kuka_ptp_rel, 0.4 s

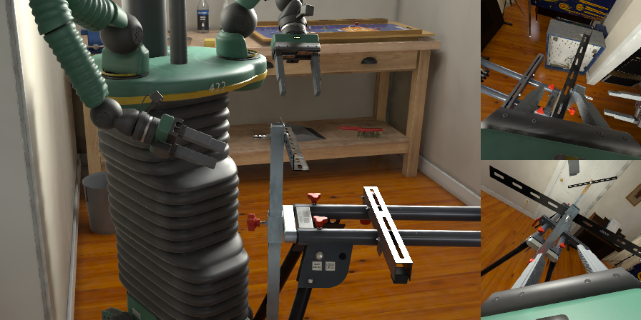R joints 69 56 30 134 81 43 -51, 437 -185 1005, 60 71 -37, 68 -21 71, 72. L joints 61 33 87 135 81 -18 73, 491 28 1136, 57 -39 -73, -53 -85 4, 72. Torso joints 738. Camera 1487 -1000 1488, -71 61 -35, 65 76 1

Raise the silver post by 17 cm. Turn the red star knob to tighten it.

R: PTP_REL {A1 -0.30, A2 17.08, A3 -2.62, A4 -6.78, A5 1.86, A6 -0.22, A7 -27.61}
L: PTP_REL {A1 -24.68, A2 -2.33, A3 -8.43, A4 -5.41, A5 6.08, A6 -18.37, A7 19.93}
